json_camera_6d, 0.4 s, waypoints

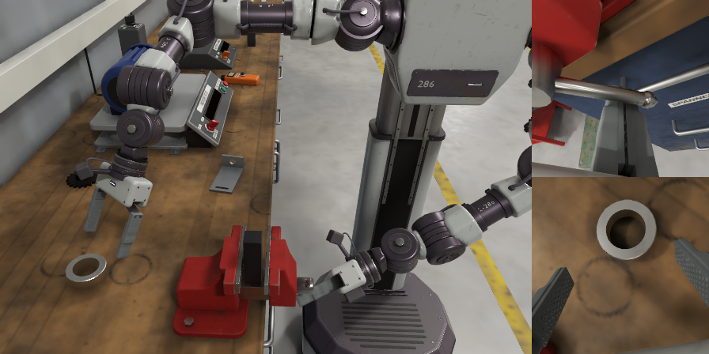R -312 119 829, -34 93 15, -76 -37 54, 104. L 55 244 818, -90 44 0, 13 26 96, 0. Camera 1499, 0 -83 -56
{"right": {"position": [-0.312, 0.119, 0.829], "rotation": [-0.558, -0.076, -0.827, -0.755, -0.367, 0.543], "gripper": 0.104}, "left": {"position": [0.055, 0.244, 0.818], "rotation": [-0.424, -0.858, 0.291, 0.133, 0.259, 0.957], "gripper": 0.000}}

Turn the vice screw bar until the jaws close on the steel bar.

{"right": {"position": [-0.321, 0.121, 0.837], "rotation": [-0.573, -0.082, -0.816, -0.739, -0.379, 0.557], "gripper": 0.104}, "left": {"position": [0.056, 0.149, 0.800], "rotation": [-0.416, -0.861, 0.293, 0.138, 0.259, 0.956], "gripper": 0.000}}
